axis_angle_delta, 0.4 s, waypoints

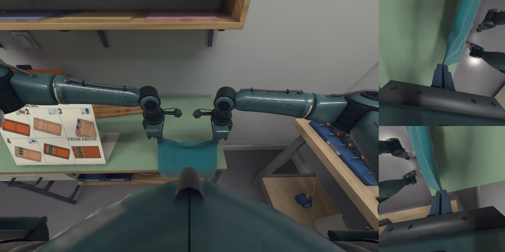R 424 -110 136, -1 0 -100, 100 0 -1, 2. L 431 124 137, 1 1 -100, -100 0 -1, 2. Base. Head 0 48. Camera 108 0 576, 67 0 -74, 0 -100 0

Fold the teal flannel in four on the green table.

right position: 3.8 0.1 -0.8; rotation: 0.27 -0.96 -0.11 0.2; gripper: 0.0
left position: 3.7 0.1 -0.8; gripper: 0.0
head: 0.1 0.0
